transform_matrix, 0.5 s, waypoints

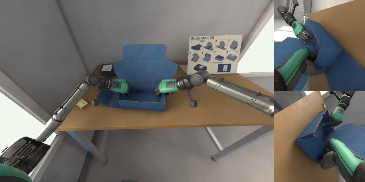R 574 -56 43, 47 2 -88, -1 100 2, 11, tips 10 36 122, 21 62 124, 4 62 124, -12 61 121, -28 62 109. L 565 176 43, 62 0 -79, -4 100 -3, 0, tips 11 -40 124, 17 -54 126, 6 -45 63, -10 -43 56, -22 -42 50. Base. Camera 155 16 419, 74 15 -65, 18 -98 -3
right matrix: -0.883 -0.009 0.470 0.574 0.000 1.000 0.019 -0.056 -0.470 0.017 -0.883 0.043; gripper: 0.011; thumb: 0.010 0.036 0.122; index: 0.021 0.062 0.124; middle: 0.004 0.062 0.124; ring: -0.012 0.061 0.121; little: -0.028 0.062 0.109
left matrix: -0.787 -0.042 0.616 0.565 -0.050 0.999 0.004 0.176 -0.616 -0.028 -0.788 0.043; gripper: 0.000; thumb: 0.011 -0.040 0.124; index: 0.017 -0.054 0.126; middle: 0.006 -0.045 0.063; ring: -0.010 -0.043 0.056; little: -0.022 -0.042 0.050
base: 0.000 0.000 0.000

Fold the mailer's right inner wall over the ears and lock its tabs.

right matrix: -0.886 -0.007 0.464 0.574 0.002 1.000 0.018 -0.054 -0.464 0.017 -0.886 0.046; gripper: 0.000; thumb: 0.018 0.068 0.106; index: 0.020 0.045 0.117; middle: 0.004 0.053 0.120; ring: -0.012 0.056 0.120
left matrix: -0.788 -0.040 0.615 0.565 -0.047 0.999 0.004 0.175 -0.614 -0.026 -0.789 0.041; thumb: 0.012 -0.056 0.118; index: 0.019 -0.039 0.120; little: -0.021 -0.042 0.051
